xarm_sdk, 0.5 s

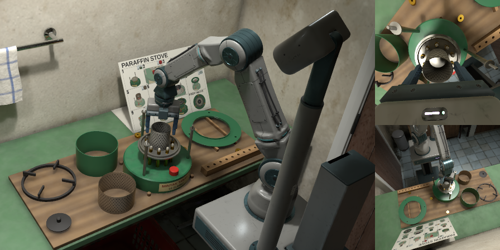R 509 129 208, 0 0 -100, -55 -83 -1, 83. Base. Camera -630 977 1253, 62 -53 -58, -58 -81 12
arm.set_servo_cartesian([509.3, 128.5, 207.8, -179.7, -0.1, -33.4])
arm.set_gripper_position(643)
base.move(0.0, 0.0, 0.0)

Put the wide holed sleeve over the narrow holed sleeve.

arm.set_servo_cartesian([505.9, 153.0, 271.5, -179.7, -0.1, -33.4])
base.move(0.0, 0.1, 0.0)
